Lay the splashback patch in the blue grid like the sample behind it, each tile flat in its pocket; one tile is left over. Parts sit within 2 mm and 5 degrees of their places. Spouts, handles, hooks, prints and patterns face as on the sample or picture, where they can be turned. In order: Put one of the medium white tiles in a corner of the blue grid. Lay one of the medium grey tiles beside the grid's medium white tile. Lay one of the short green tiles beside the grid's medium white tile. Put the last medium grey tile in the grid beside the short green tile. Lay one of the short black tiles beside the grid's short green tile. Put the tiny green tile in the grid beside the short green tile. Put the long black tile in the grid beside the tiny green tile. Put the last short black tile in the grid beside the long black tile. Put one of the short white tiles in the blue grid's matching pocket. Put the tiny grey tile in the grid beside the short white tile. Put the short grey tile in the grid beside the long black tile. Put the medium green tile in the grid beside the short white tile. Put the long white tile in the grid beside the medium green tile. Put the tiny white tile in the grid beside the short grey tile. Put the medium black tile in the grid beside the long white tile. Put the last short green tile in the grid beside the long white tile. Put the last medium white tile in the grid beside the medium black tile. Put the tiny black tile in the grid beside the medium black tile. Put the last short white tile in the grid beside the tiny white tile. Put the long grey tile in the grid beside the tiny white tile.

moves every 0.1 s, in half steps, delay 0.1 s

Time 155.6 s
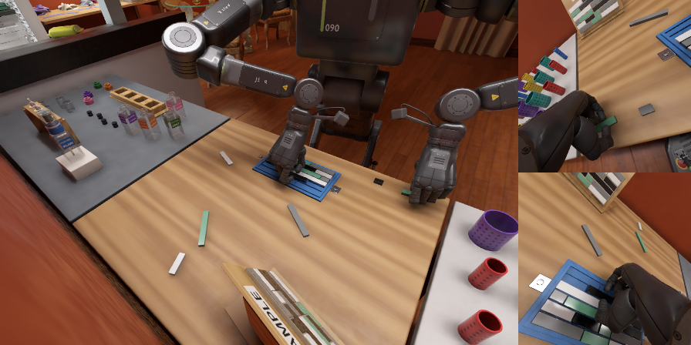C542 R519624378513599511434517427008t517530607i518563608m507544569r490540561l479539554e457549412 L590626357506599511544487589003t518467606i519442607m506456574r490460566l479461559e669541358

Rr500500502 Lt501496499i501504499m500500497r500500497
Rm500500502r500500502l501500502 Lm500500497r500500497l501499497
Rr500500502 Lt500497499m500500497
Rm500500501r500500502l501500502 Lm500500497r500500497l500500498
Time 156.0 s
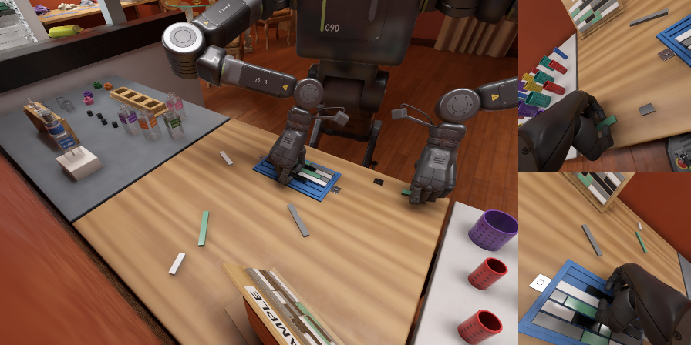C542 R519624378513599511434517427008t517531607i518564608m506543574r490540563l479539558e457549412 L590626357506599512544487589002t518467606i519442608m507456569r490460561l479461555e669541358

Rr500500502l500500501 Lt500496498m500500497r500499497l500499498
R500496503497496503500r500500502
R503492506494488511500 Lm500499498
R515490502492488512500
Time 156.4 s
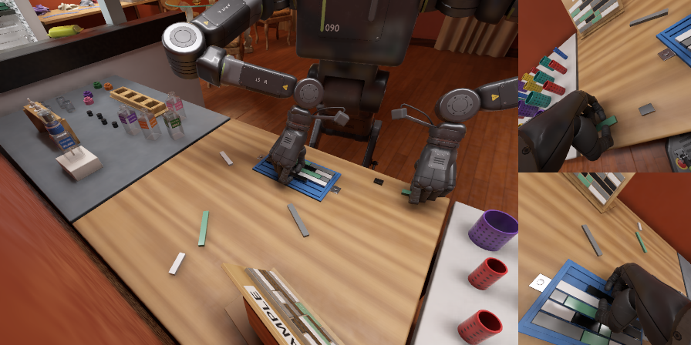C542 R519623378511599510435515425008t517531607i518564608m506543574r490540566l478539559e458549411 L590626357506599512544487589002t518467607i519442608m507456566r490459559l479460553e669541358

R534490493494492508500 Lm500499499r500499499l500499499
R549494488496498504500
R553498484
R543502487e542510472
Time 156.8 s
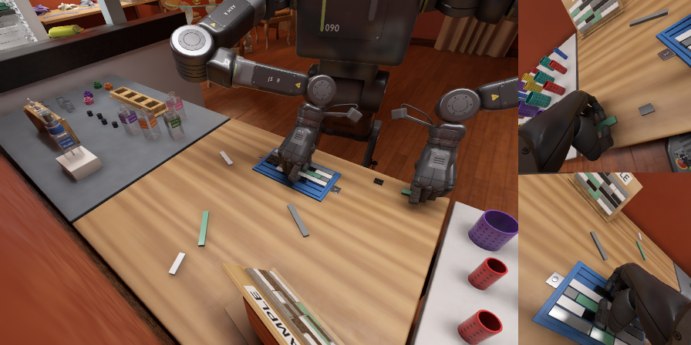C542 R527622376505600506438508422007t517531607i518564608m506543574r490540566l478539559e466551404 L591626357506599512544487589003t518467607i519442608m507455565r490458558l478459552e669541358

R521506494
R503506500
R494502505
R491500505
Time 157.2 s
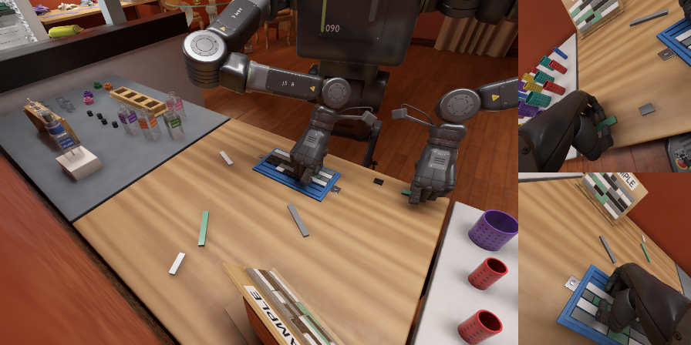C542 R531623375505600506438508422007t517531607i518564608m506543574r490540566l478539559e469552403 L590626357506599512544487589003t518467607i519442608m507455565r490458558l478459552e669541358

R491498505
R487496507
R473492509
R457492513501500499500
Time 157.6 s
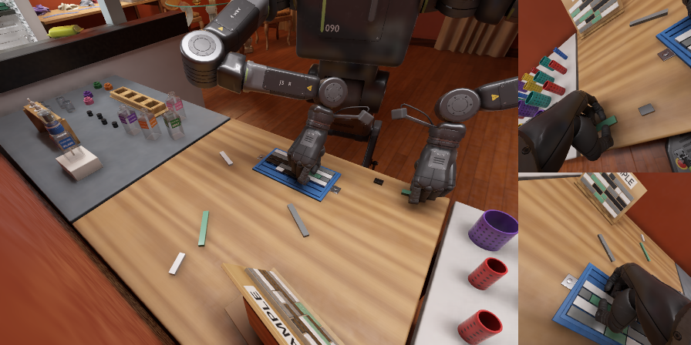C542 R529623376505600506438508422007t517531607i518564608m506543574r490540566l478539559e466551404 L590626357506599512544487589003t518467607i519442608m507455565r490458558l478459552e669541358

R447496516503500497500
R456500514e462482527
R476500506501500499500
hold
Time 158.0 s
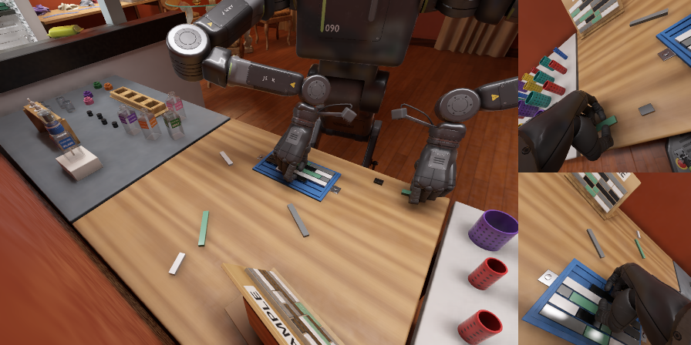C542 R520622378506600508438510422007t517531607i518564608m506543574r490540566l478539559e459548410 L590625357506599511544487589003t518467607i519442608m507455565r490458558l478459552e669540358

hold
hold
R499492501t500498500i500501500 L499490501
R496484504 L496482501
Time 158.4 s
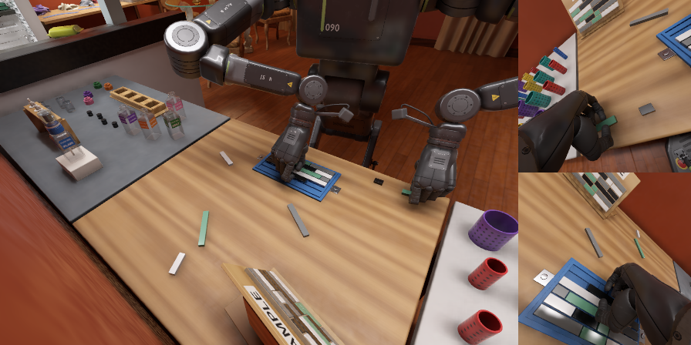C542 R520622378506599508438510422008t517531607i518564608m506543574r490540566l478539559e458548410 L591626357506599512544487589003t518467607i519442608m507455565r490458558l478459552e669540359

R487476507500502500500 L487476504500502500500
R476474512500504500500 L473474506501504499500
R455480522500510500500 L447472511501506499500
R434490532501514499500e452484548 L422472513502506496500e423516441
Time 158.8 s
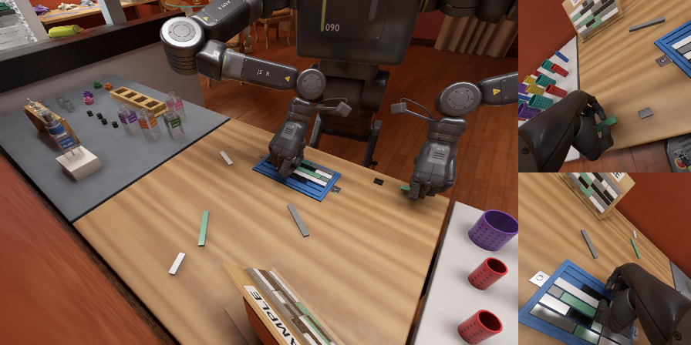C542 R517618380506600508437510423010t517529607i518564608m506543574r490540566l478539559e454545413 L587621358506599512545487588003t518467607i519442608m507455565r490458558l478459552e665541355

R412498544501518499500e438480569 L396478517502510496500e387522425
R396500550501522499500e432478588 L380486518502512496500e364526427
R392498554501524499500e433476604 L373492522504512496500e355526441
R392498554501522499500e441474612 L375496524504512496500e354524458
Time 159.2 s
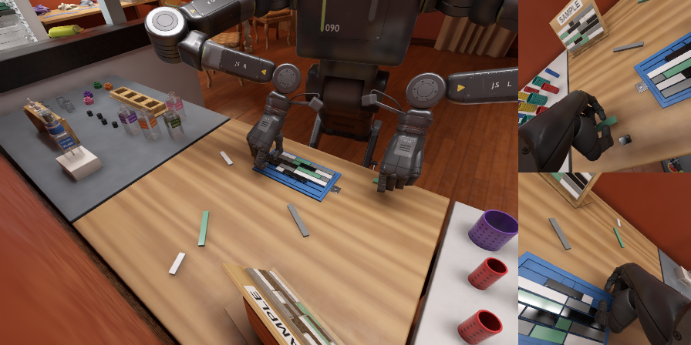C542 R498617389508599508427511433010t517529607i518565608m506543574r490540566l478539559e441541431 L566617362509599513551484584003t518467607i519442608m507455565r490458558l478459552e639546341

R399502550501522499500e452476613 L380498524503512497500e362518472
R405506547501520499500e465482609 L389500521500510497500
R422508540500518500500e476482588 L406502516500508497500
R436512534500514500500 L426508514501508499500
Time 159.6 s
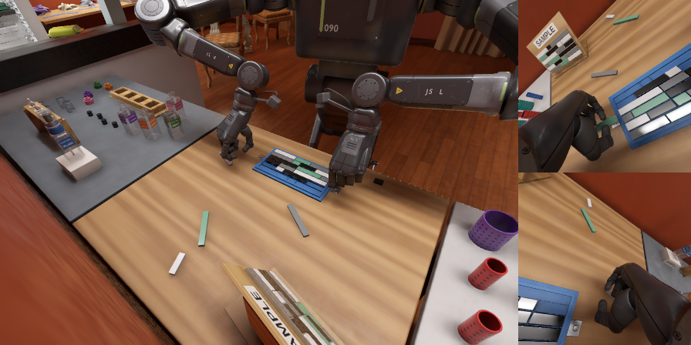C542 R478618399511599507418513444010t517529607i518565608m506543574r490540566l478539559e433536453 L541617366514598514557481580003t518467607i519442608m507455565r490458558l478459552e613549338

R458514523501510501500 L452510510
R476512512501506501500 L472510505501504501500
R491508505 L490508501
L499506499
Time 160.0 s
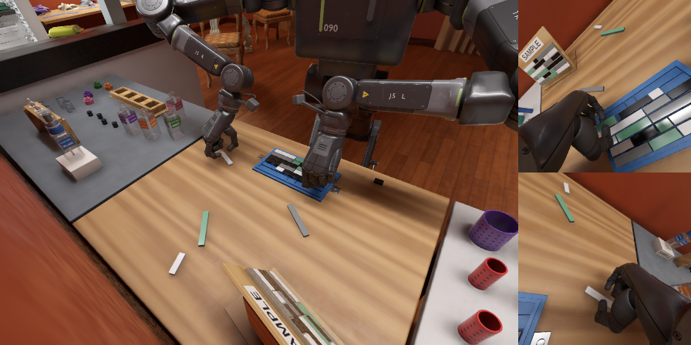C542 R469621403511599507414513450010t517529607i518565608m506543574r490540566l478539559e432536459 L532620368515598514560480578003t518467607i519442608m507455565r490458558l478459552e606551339

R501500501
hold
hold
hold
hold
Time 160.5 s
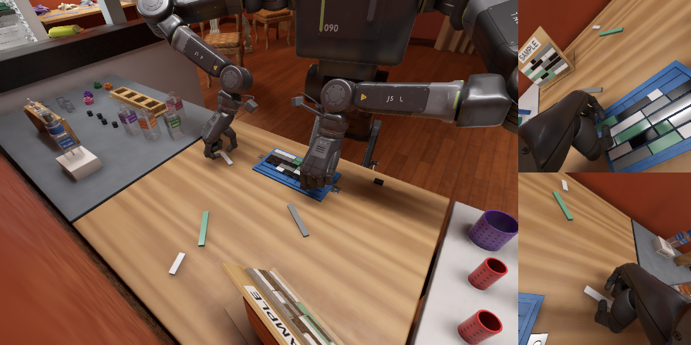C542 R469622403511599507414513450010t517529607i518565608m506543574r490540566l478539559e432536460 L531620368515598514560480578003t518467607i519442608m507455565r490458558l478459552e606551339

R504498499 Lt502496498i500504498
R506498497 L506500500
hold
L506498500
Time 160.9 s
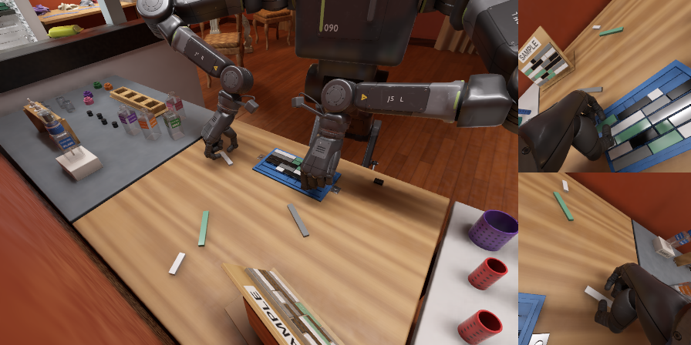C542 R470622403511599507414513450010t517529607i518565608m506543574r490540566l478539559e432536459 L532621368514598514560480578003t519467607i518442608m507455565r490458558l478459552e606552339

R503496500
hold
hold
R501506501 L503502500500508500500
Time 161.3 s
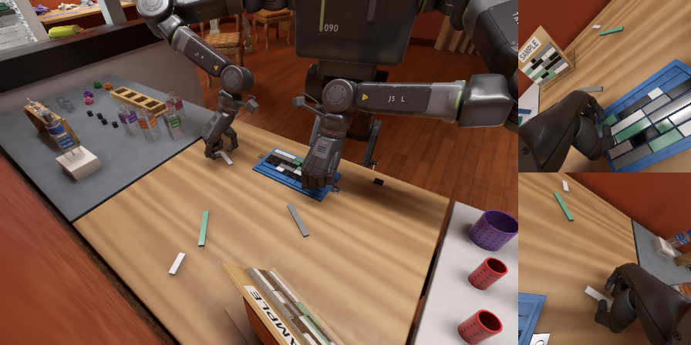C542 R470621403511599507414513450010t517529607i518565608m506543574r490540566l478539559e432536459 L532620368514598514560480578003t519467607i518442608m507455565r490458558l478459552e606551339

R503512503 L503504500500514500500
R503514503 L503508500499512501500
R503512500 L503508500
R503510500 L503508500
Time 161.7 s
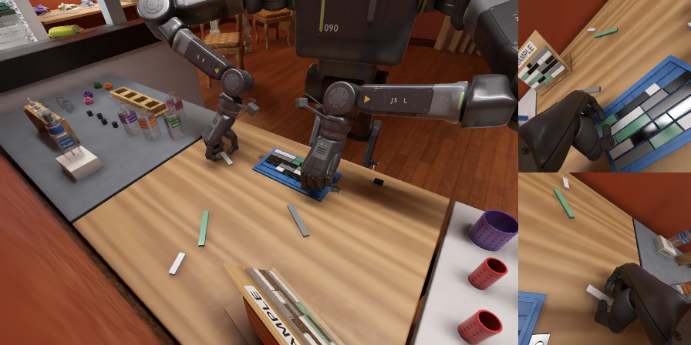C542 R470624403511599507414513450010t517529607i518565608m506543574r490540566l478539559e432538458 L532622368515598513565480573003t519467607i518442608m507455565r490458558l478459552e607552339

R503506500 L503506500
L501504501t499496498
L500502503501500501500
L499500501504500504500
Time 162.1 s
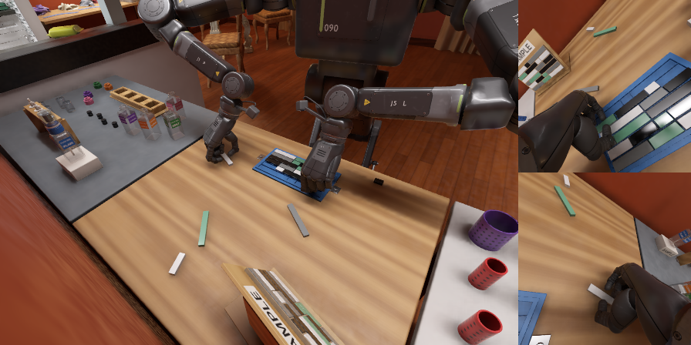C542 R470626403511599507414513450010t517529607i518565608m506543574r490540566l478539559e432539458 L532623368515598513565480573003t519467607i518442608m507455565r490458558l478459552e607552339

L500500500507500507500
L501498499
L501498499503500503500
hold
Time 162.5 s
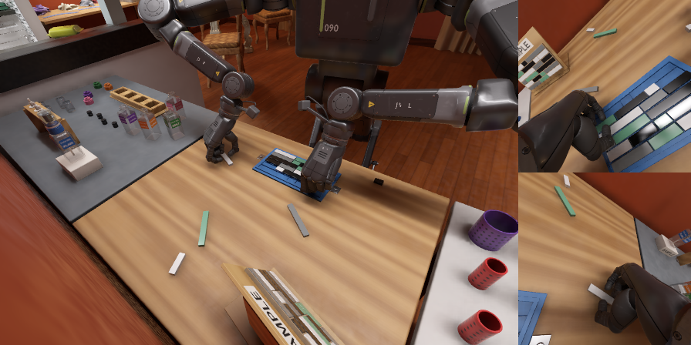C542 R470625403511599507414513450010t517529607i518565608m506543574r490540566l478539559e432539458 L532623368512598516566480572003t518467607i518442608m507455565r490458558l478459552e610553339

L503500500
hold
hold
hold
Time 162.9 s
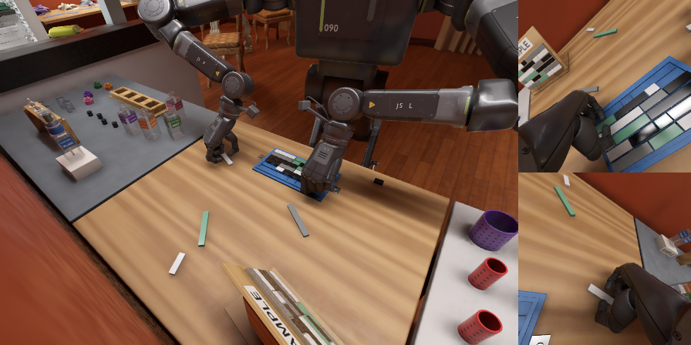C542 R470625403511599507414513450010t517529607i518565608m506543574r490540566l478539559e432539458 L532624368511598516566480572003t518467607i518442608m507455565r490458558l478459552e610553339

Rt500505500i500494500 Lt500498499i500502499
Lt500501500i500501500
Ri501494500 Li500499500
Ri501494500 Lt500502500i500498500
Rt500501499i501494499 Lt500503500i499495500m500501502r500500502l500501502
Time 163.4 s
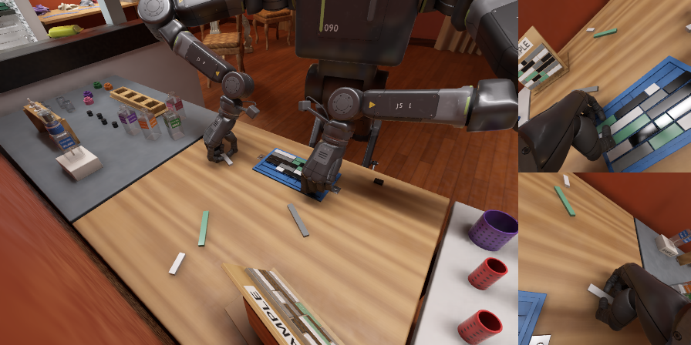C542 R470625403511599507414513450003t517533607i518558609m506543574r490540566l478539559e432539458 L532624368511598516566480572005t518468607i518441608m507455565r490458558l478459552e610553339

Rt500499498i500498498 Lt499501500m500501505r500502503l500502504
Rt501503497i501497497m500500497r500500497l501500498 Lm500501507r500503504l500501503
Ri500498498 Li500499500m500500506r500502503l500500503
Rt501505498i501496498m500500497r500500497l501500497 Lm500500504r500500502l500500503
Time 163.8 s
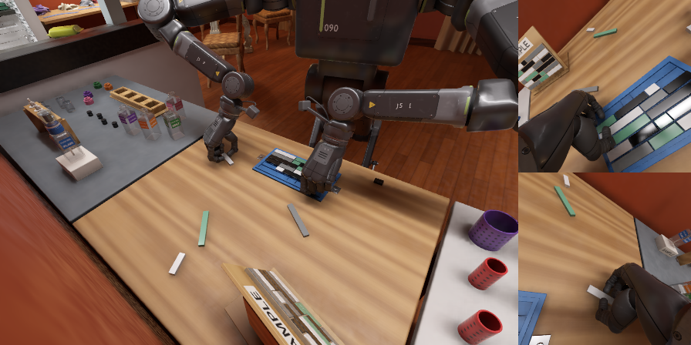C542 R470625403511599507414513450003t518533606i519558608m506543572r490540564l479539558e432539458 L532624368511598516566480572007t517469607i518437608m507456572r490461562l478460556e610553339

Ri501495498m500500497r500500497 Lr500500502l500500502
Rm500500497r500500497l500500498 Lr500500502l500500502
Rt500503498m500500497r500500497l500500498 Lr500500502
Lm500500501r500499502l501501502
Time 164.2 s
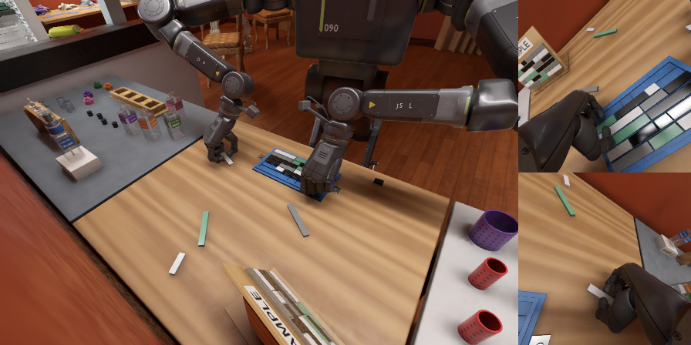C542 R470625403511599507414513450002t518533606i519558609m506543568r490540560l479539555e432539458 L532624368511598516566480572007t517469607i518437608m507456574r490461565l478460559e610553339

Rm500500497r500501498l500501498 L503496500t500502500i500498500l501501501
R501490501 L503490500
R503482500 L503482500
R513476493500498500500m500501499r500501499l500501499 L508476500500500503500e509484495
R527474485501494499500 L520474501501498504500e521482494
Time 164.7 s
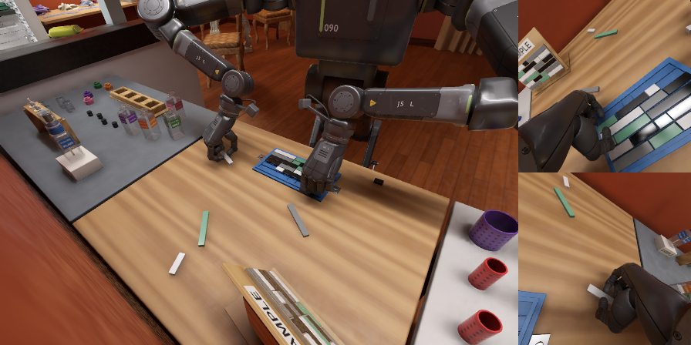C542 R470623403511599507414513450002t518533606i519558609m506544565r490541559l479540553e432538458 L532621368511598516566480572010t517471607i518435608m507456574r490460566l479461560e611551338

R552472468501490499500e508492441 L540478501503496506500
R575472452501486499500 L559482502504494507500
R600476437503482497500 L578490501505492512500
R614486429503478497500e550516372 L589498505507492513500
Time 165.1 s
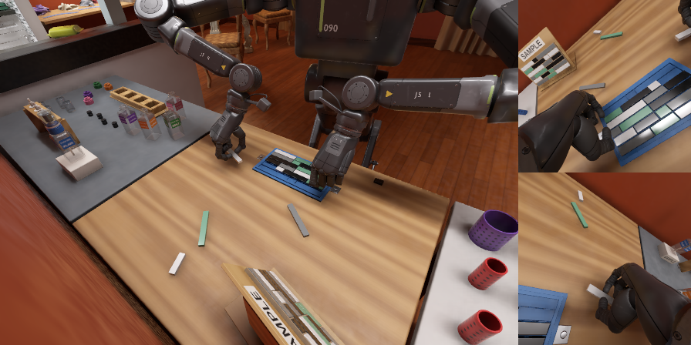C542 R482618396512599508419514443003t518533606i519558609m506544565r490541558l478541552e436538442 L541617368506598518565482574010t517471607i518435608m507456574r490460566l479461560e625549339

R623494424503476497500e564516366 L593500506507492513500
R625496422503476497500e577516374 L593498506507492513500
R617498426503478497500e580516393 L589502507505492512500
R610498430503478497500e581514408 L583506507505492512500
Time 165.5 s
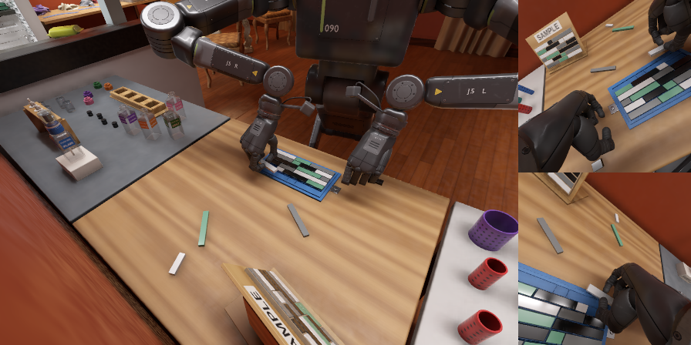C542 R506617380512598513430518431003t518533606i519558609m506544565r490541558l478541552e451541416 L559617369495597523562485577010t517471607i518435608m507456574r490460566l479461560e650547346

R593504444503482497500e572514430 L569512507504494510500
R572508457502486496500e558514451 L555514506503494509500
R545512472500490497500 L535514506
R526510481 L521512502501498501500
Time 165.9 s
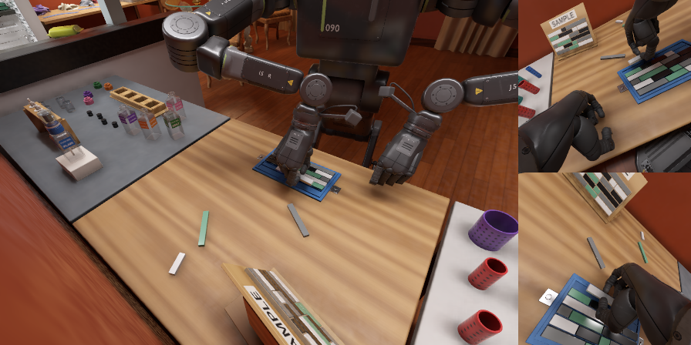C542 R524619369512598517439520424003t518533606i519558609m506544565r490541558l478541552e463544404 L573620370488596525559487580010t517471607i518435608m507456574r490460566l479461560e665544356

R512508492 L507508502501498501500
L500504500
R499502501 L500502500
hold
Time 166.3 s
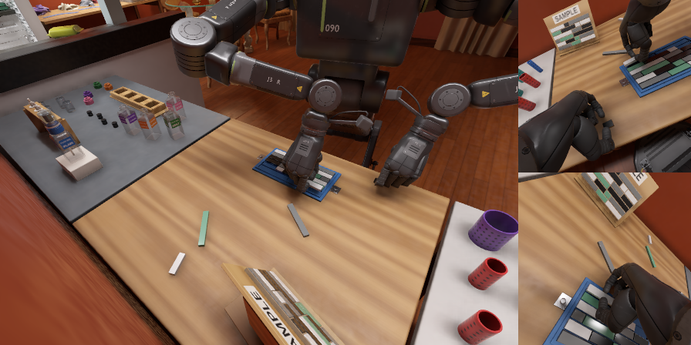C542 R527620367512598517440520423003t518533606i519558609m506544565r490541558l478541552e465545403 L574622370486596525558487580010t517471607i518435608m507456574r490460566l479461560e667544357

hold
L499498501
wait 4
R496498504 L494498503
hold
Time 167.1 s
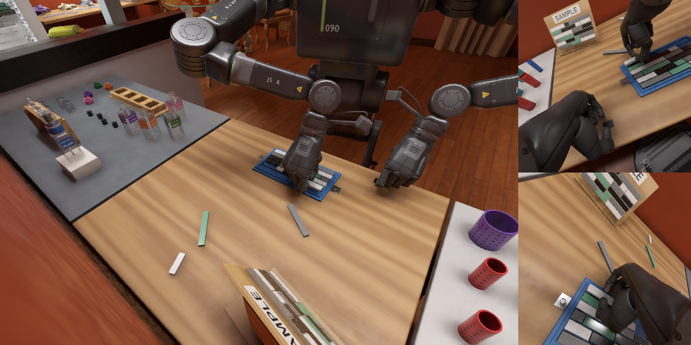C542 R527620367512598517440520423003t518533606i519558609m506544565r490541558l478541552e464545404 L575622370487596525558487580010t517471607i518435608m507456574r490460566l479461560e666544357

hold
R499498501500498500500
hold
hold
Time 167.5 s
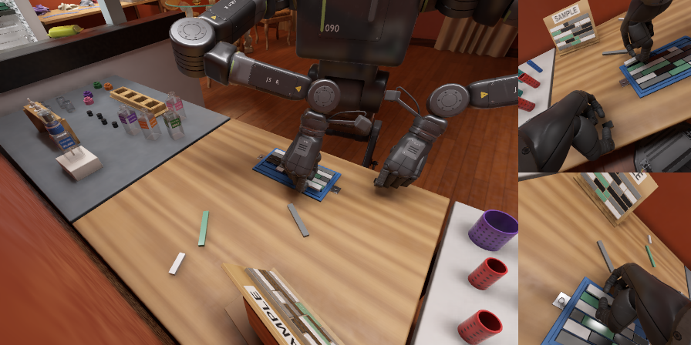C542 R526620367512598517440520422003t518533606i519558609m506544565r490541558l478541552e464545404 L574622370487596525558487580010t517471607i518435608m507456574r490460566l479461560e666544357

R499506501500504500500 L499506501500502500500
R497514503499506501500 L500512500
R498514504 L501514501
R498508504 L500512500
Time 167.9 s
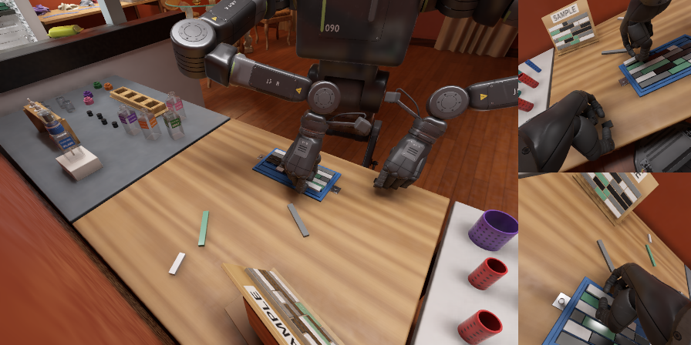C542 R526622367511598516438520424003t518533606i519558609m506544565r490541558l478541552e465547404 L574624370487596526559487580010t517471607i518435608m507456574r490460566l479461560e666545357

R500504500 L499510501
R501502499 L499506501
R501500499497500497500
R499498499496500496500
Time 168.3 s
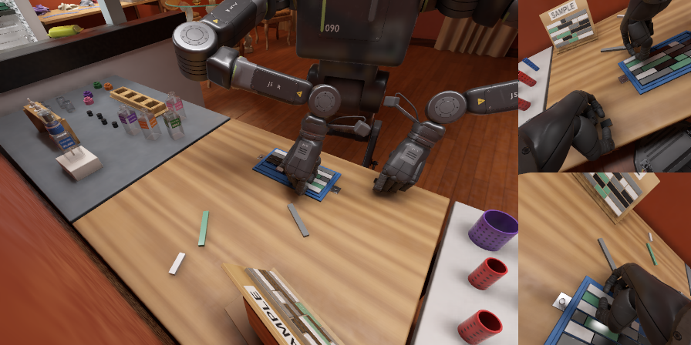C542 R527623367511598516438519424003t518533606i519558609m506544565r490541558l478541552e465548404 L574626370487596526559487580010t517471607i518435608m507456574r490460566l479461560e665546357

R497498500496500496500
R497500500t500502499i500494497r499501499
hold
hold
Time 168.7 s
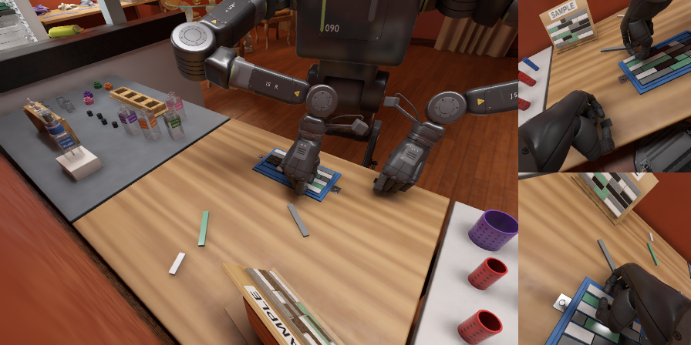C542 R526624367514598514439519423003t518533607i518557609m506544565r490542557l478541552e464548405 L574626370487596526559487580010t517471607i518435608m507456574r490460566l479461560e666546357

hold
Rt500502499i500497499 Lt500495500i500505500
Rt500500499i500501500
Rt500499500 Li500505500
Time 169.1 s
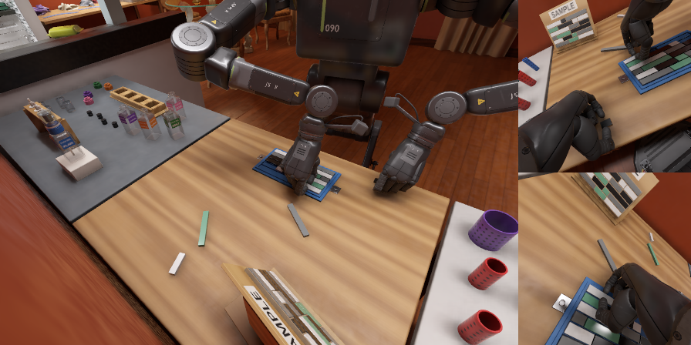C542 R526624367514598514439519423003t518533607i518557609m506544565r490542557l478541552e464548405 L574626370487596526559487580006t517468607i518438608m507456574r490460566l479461560e666546357

Rt500498500i500502500 Lt500498500i501506500
Rt500497500i500503500r500500501 Li501506500
Ri499505500m500499505r500498503l500500502 Lt500502499i500501499
Rt500500499m500499507r501497504l500500503 Lt501499498i501502498m500500498r500500499l500500499
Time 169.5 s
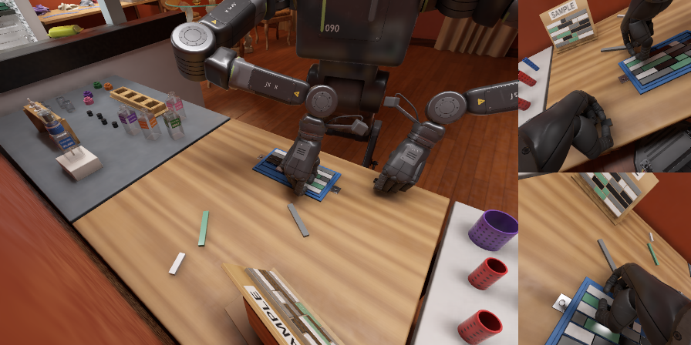C542 R526624367514598514439519423007t518530607i518560608m506544565r490542558l478541553e464548405 L574626370487596526559487580003t517467607i519443609m507456574r490460566l479461560e666546357

Rt500501500m500500507r501497504l501498505 Lt501497497i501502497m500500497r500500497l500500497
Ri500501499r500499503l500499503 Lt501496498i501504498m500500497l501500497
Ri500500499m500500502r500500502 Lm500500497r500500497
Rm500500502r500500502l500500502 Li500505498m500500497r500500497l501499498
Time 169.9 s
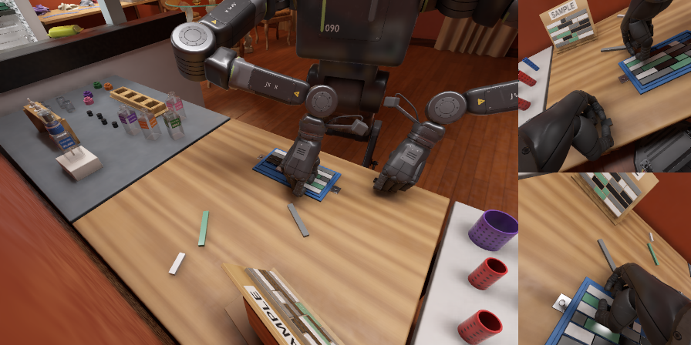C542 R526624367514598514439519423008t518531607i518563608m506544573r490539563l478540557e464548405 L574626370487596526559487580002t518467606i519442608m507456571r491460563l479461557e666546357

Rr500500502 Lm500500497l500500498
Rr500501503l501499502 Lm500500497r500500497l500500498
R499496501t500499500i500501500r500501501 Lm500500497r499499498l500500498
R499490501r500501501 L499490501
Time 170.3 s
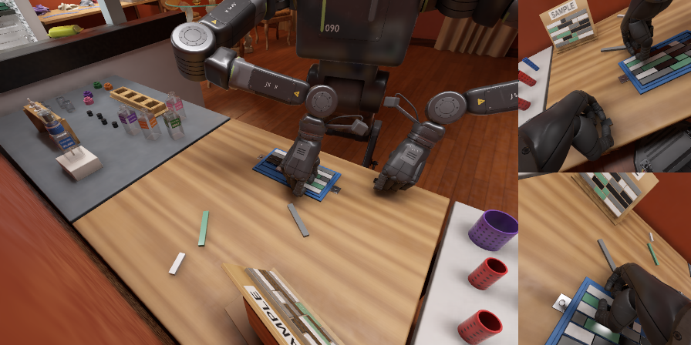C542 R526624367514598514439519423008t518531607i518563608m506544574r490539566l479539559e464548405 L574626370487596526559487580003t518467606i518442608m507456567r491460560l479461554e666546357

R496482501 L497482503t499497498m500499498r500499499l500499499
R489476497499504499500e493482501 L491476503
R476474486499512499500e487480504 L481474504r500499499l500499499
R454478471497522497500e477482513 L463472501500500497500
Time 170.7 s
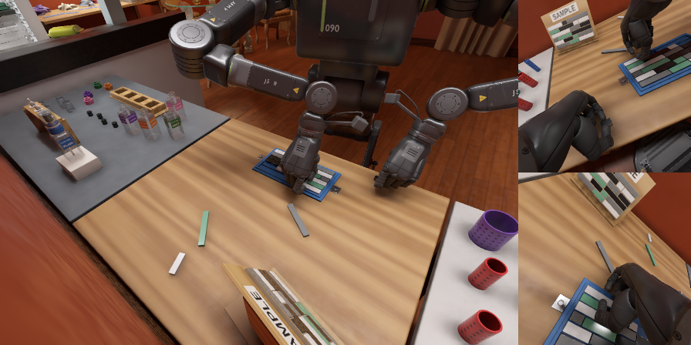C542 R525620366514598513437519424009t518530607i518564608m506544574r490540566l479539560e462545405 L573622370487596526559487580003t518467606i518442608m507455565r490459558l479460553e665545356

R431482458494532497500e471488522 L446472504499500496500
R410488444492540497500e469492526 L429478506499500496500e418516448
R396496435490548495500e474498525 L419486507500500494500
R389500431490552495500e479500519 L416492507500500494500
